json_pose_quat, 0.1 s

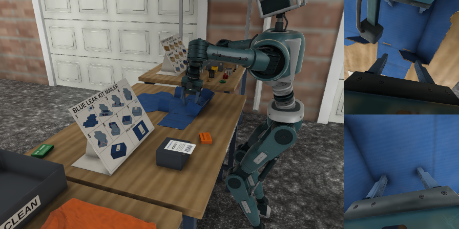R 471 -17 15, 0 1 -100, 100 -1 0, 82. L 437 122 108, 16 0 -99, -99 1 -16, 73. Base. Camera -23 1470 666, 35 -84 -42, -92 -38 -1
{"right": {"position": [0.471, -0.017, 0.015], "rotation": [0.002, -0.710, -0.704, -0.004], "gripper": 0.082}, "left": {"position": [0.437, 0.122, 0.108], "rotation": [0.057, -0.702, 0.707, -0.058], "gripper": 0.073}, "base": [0.000, 0.000, 0.000]}

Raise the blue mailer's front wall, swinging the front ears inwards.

{"right": {"position": [0.467, -0.020, 0.002], "rotation": [0.000, -0.709, -0.705, -0.002], "gripper": 0.083}, "left": {"position": [0.462, 0.120, 0.098], "rotation": [0.026, -0.704, 0.709, -0.031], "gripper": 0.066}}
